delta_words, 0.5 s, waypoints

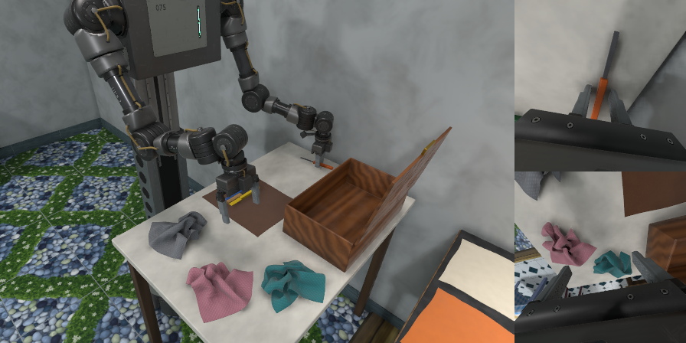R -21 628 716, 15 98 -15, 69 0 73, 110. L 312 808 1252, 5 100 5, 53 -7 85, 32. Base. Camera 822, 2 57 82, 100 -4 0

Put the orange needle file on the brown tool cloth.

R right 0 tipaway 0 L away 1 close 32 B500500500
